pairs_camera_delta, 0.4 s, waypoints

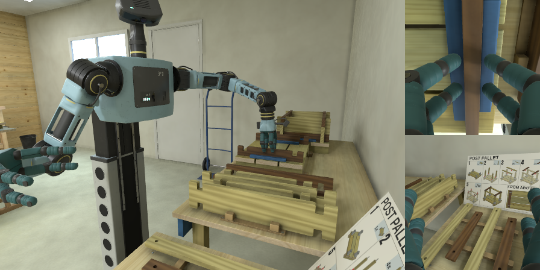R -283 70 455, 100 6 -1, -2 32 -95, 112, tips 19 -66 131, 19 66 131, -19 66 131, -19 -66 131. L 301 61 1095, 10 98 18, -46 20 -87, 23, tips 19 19 131, 19 -20 131, -19 -19 130, -19 19 131. Base. Camera 399, -1 -98 -20

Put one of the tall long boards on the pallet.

R: position x=+0 y=+0 z=+0 rotation rx=+0.0 ry=+0.0 rz=-0.1 | L: position x=-15 y=-31 z=-71 rotation rx=-5.9 ry=+2.2 rz=-10.5 grip=+2 thumb thumb_x=+0 thumb_y=+1 thumb_z=+1 index index_x=+0 index_y=-1 index_z=+0 middle middle_x=+0 middle_y=+0 middle_z=+1 ring ring_x=+0 ring_y=+1 ring_z=+1 | base forward=+0 left=+0 turn_left=+0.0
